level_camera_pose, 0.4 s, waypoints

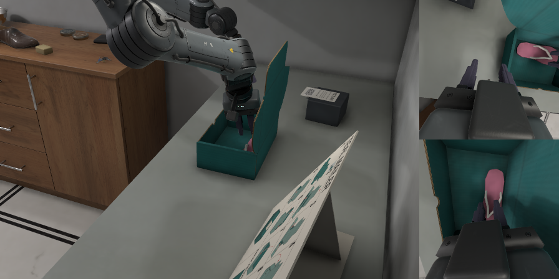R 107 584 1014, 20 95 24, 98 -18 -13, 22. L 126 534 1219, 41 90 -16, -36 0 -93, 50. Base. Camera 670, 0 52 85, 100 0 0
R527646504520595524598482487022 L532634555541590484464500407050 B500500500

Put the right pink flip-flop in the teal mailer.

R519635489522595523594486468028 L532634555541590484463500407050
